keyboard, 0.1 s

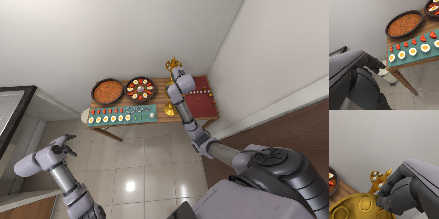R 64 555 474, -5 95 32, -11 -32 94, 0, tips 15 39 125, 21 51 126, 5 51 125, -12 43 56, -28 40 51. L -538 681 82, 6 100 -4, 47 -7 -88, 96, tips 15 12 123, 26 -105 124, 5 -106 125, -16 -106 122, -40 -102 103. Base. Camera 1744, 0 91 42, 100 0 0

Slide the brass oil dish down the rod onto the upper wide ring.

R> f4 w4 k4
